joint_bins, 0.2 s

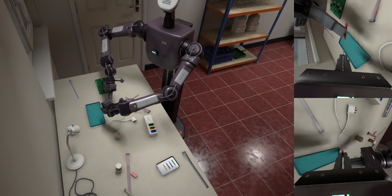R joints 47 66 -73 118 -34 -23 -42, 484 -151 142, 48 41 -78, 19 81 55, 5. L joints 51 3 -50 48 -61 -1 106, 566 -147 127, 2 -81 -59, -1 59 -81, 2. Torso joints 774. Base. Camera 1120 685 1178, -56 -44 -70, -65 76 4

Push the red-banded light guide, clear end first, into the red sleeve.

127 130 128 129 129 130 127 0 128 127 128 129 129 127 129 1 128 132 149 148
